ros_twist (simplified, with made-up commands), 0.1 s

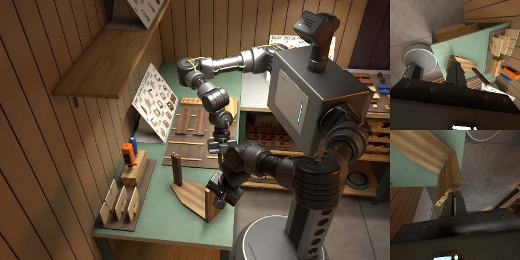R 403 22 250, 6 37 -93, -99 14 -1, 6. L 499 223 307, 20 -23 -95, 63 -72 31, 0. Base. Camera 745 919 1264, -19 -74 -65, -96 27 -3

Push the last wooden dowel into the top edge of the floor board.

right_twist: {linear: {x: 0.005, y: 0.012, z: -0.001}, angular: {x: 0.00, y: 0.00, z: 0.05}}
right_gripper: {position: 0.000}
left_twist: {linear: {x: 0.000, y: 0.000, z: 0.000}, angular: {x: 0.00, y: 0.00, z: 0.00}}
left_gripper: {position: 0.005}
cmd_vel: {linear: {x: 0.000, y: 0.000}, angular: {z: 0.00}}
